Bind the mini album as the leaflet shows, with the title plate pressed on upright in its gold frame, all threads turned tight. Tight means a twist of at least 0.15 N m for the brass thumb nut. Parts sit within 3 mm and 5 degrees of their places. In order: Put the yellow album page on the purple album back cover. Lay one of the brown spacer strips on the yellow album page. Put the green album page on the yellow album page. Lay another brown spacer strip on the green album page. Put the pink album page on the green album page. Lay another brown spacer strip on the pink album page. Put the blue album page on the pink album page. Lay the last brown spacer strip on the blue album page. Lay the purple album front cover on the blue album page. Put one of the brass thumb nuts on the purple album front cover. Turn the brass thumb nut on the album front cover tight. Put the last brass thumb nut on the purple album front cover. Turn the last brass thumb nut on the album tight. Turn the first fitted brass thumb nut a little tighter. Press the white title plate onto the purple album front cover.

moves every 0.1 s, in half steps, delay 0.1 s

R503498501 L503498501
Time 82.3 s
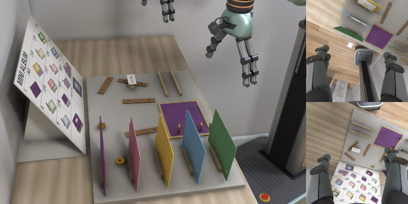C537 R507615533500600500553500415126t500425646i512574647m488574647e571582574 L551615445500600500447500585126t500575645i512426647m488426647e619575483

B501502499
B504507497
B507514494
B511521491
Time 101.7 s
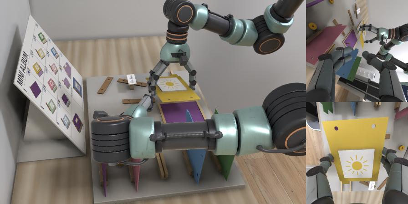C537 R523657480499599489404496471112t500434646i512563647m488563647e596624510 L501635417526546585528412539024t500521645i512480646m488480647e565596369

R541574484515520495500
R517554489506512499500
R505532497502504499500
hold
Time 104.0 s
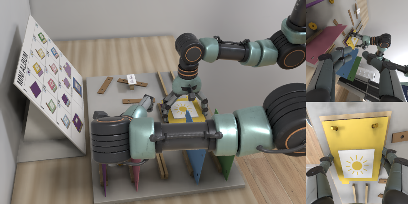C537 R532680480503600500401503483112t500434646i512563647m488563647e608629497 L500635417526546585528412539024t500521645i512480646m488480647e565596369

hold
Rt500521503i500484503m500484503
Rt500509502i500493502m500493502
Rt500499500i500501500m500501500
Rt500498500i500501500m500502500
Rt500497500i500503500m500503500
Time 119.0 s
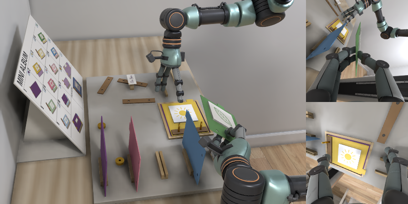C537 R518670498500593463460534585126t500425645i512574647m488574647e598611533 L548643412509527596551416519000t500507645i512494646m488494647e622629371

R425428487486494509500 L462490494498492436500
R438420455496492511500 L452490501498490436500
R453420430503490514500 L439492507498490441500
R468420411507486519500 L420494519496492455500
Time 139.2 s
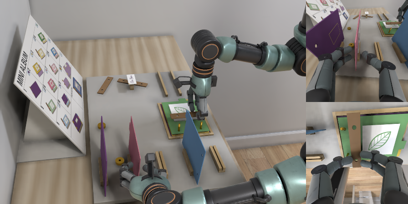C537 R541674471500600500483500598016t500482630i512515631m488515630e617629488 L497669407475541587597510523023t500521646i512480646m488480647e586616364

R507502474
hold
hold
R501500502
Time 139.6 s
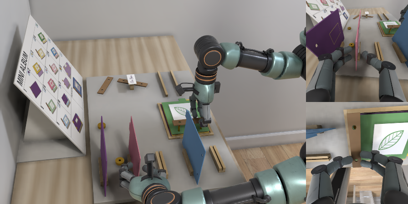C537 R542675466500600500483500598016t500482630i512515631m488515630e619629478 L497669407475541587597510523023t500521646i512480646m488480647e586616364

hold
hold
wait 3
R502500499499500503500 Lt500497500i500501501m500503500
R502502499500500504500 Lt500495500i500504501m500505500
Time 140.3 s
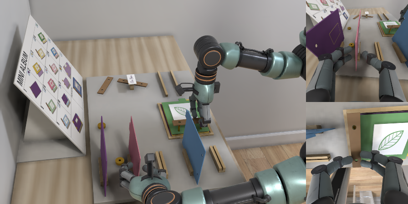C537 R542675466500600500483500598016t500482630i512515631m488515630e619629478 L497669407475541587597510523023t500521646i512480646m488480647e586616364

R502502499 Lt500495500i500504500m500505500
R502504499 Lt500495500i500506500m500505500
R502510499 Lt500495500i500506500m500506500
R503516501 Lt500495500i500505500m500505500
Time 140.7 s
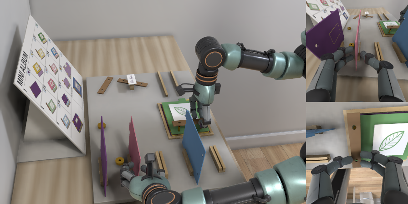C537 R542676466498600500483500598016t500482630i512515631m488515630e621629477 L497669407475541587597510523014t500516646i512484647m488485647e586616364

R501512502 Lt500495500i500506500m500506500
R499504503 Lt500495500i500506500m500506500
R502500499 Lt500495500i500506500m500506500
R505500497 Lt500499499i500501499m500501499
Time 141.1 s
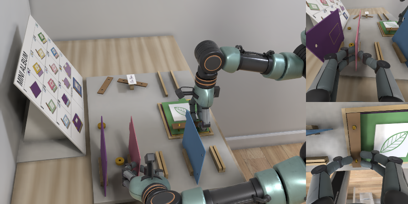C537 R542679466499600500483500598016t500482630i512515631m488515630e621629478 L497669407475541587597510523002t500510646i512491647m488491647e586616364

R504504498 Lt500492496i500506497m500507497
R500506500 Lt500483490i500513493m500513493
Lt500478487i500517491m500518491
hold
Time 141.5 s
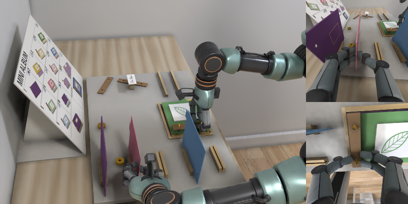C537 R542680466498600500483500598016t500482630i512515631m488515631e621629478 L497669407475541587597510523000t500507645i512493646m488493647e586616364

R503498501 Lt500480489
hold
hold
hold
R502510499t500504498i500497499m500497499 L503478501
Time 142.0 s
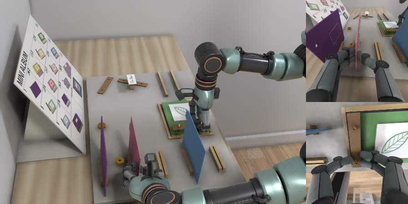C537 R542680466498600500483500598016t500482630i512515631m488515631e621629478 L497669407475541587597510523000t500507644i512493646m488493646e586616364

R502520499t500499500i500499500m500499500 L503460501
Rt500498500i500502500m500502500 L506456504497504499500
R503498501t500497500i500503500m500503500 L512460510494506496500
R503480501t500496500i500505500m500505500 L521472521493506481500
